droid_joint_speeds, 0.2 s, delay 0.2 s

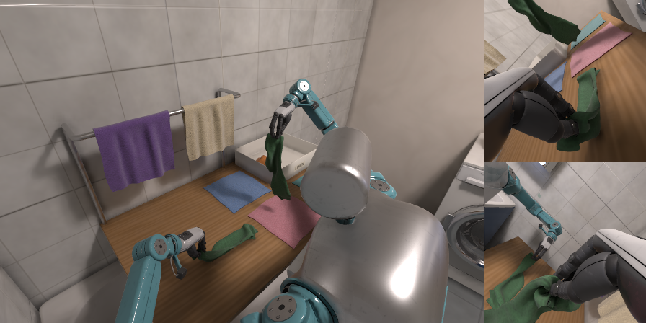R joints 107 52 -44 72 132 -103 -44, 494 -275 366, 0 37 -93, 1 93 37, 0, tips 15 35 125, 21 50 126, 3 51 127. L joints 73 58 -55 110 109 -58 -40, 491 149 97, 5 -28 -96, -16 95 -28, 0, tips 15 -35 125, 22 -50 126, 4 -48 125. Torso joints 185. Base. Camera 30 456 762, 57 -64 -51, -75 -66 -1

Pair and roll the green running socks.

[0.00, 0.00, 0.00, 0.00, 0.00, 0.00, 0.00, 1.00, 0.000, 0.000, 0.000, 0.000, 0.000, 0.000, 0.000, 0.000, 0.000, -0.28, 0.32, -0.02, 0.40, -0.28, 0.53, 0.32, 1.00, 0.000, 0.000, 0.000, 0.000, 0.000, 0.000, 0.000, 0.000, 0.000, 0.000, 0.000, 0.000, 0.00]
